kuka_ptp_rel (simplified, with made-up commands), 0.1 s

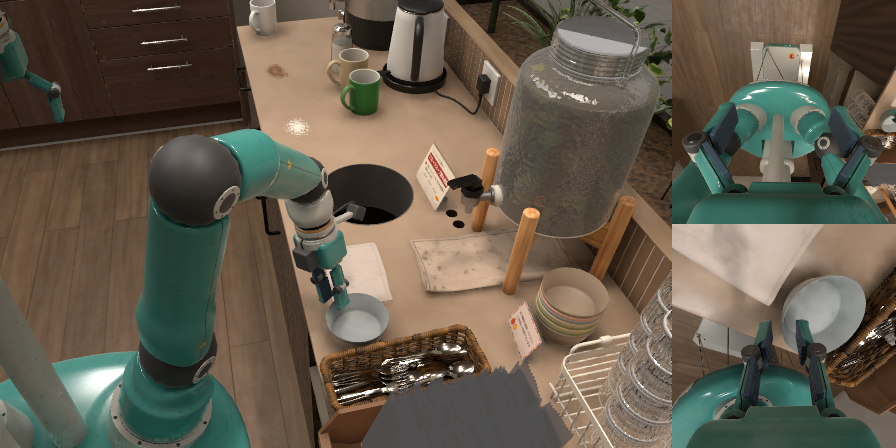R joints 46 -16 135 -35 53 29, 162 -448 56, -19 -15 -97, -77 -59 24, 26. L joints -48 28 56 -14 111 45, 371 -13 337, 0 0 -100, 0 -100 0, 96. Torso joints 456. Camera -477 -311 829, 72 -16 -68, -22 -98 0

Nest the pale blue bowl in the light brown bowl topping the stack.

R: PTP_REL {A1 0.26, A2 0.29, A3 0.06, A4 -0.15, A5 -0.42, A6 0.03}
